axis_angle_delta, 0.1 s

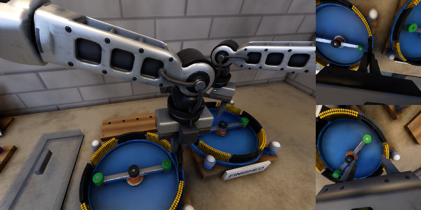R 451 -270 117, 0 0 -100, 56 83 0, 70. L 311 -109 143, 1 0 -100, -3 -100 -1, 8. Base. Camera 124 -18 445, 76 -16 -63, -20 -98 0

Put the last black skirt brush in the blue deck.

right position: 0.0 0.0 0.0; rotation: -0.68 0.65 0.33 0.1
left position: -0.4 -0.7 0.0; rotation: -0.12 0.06 0.99 1.6; gripper: 0.0
base: 0.0 0.0 0.0
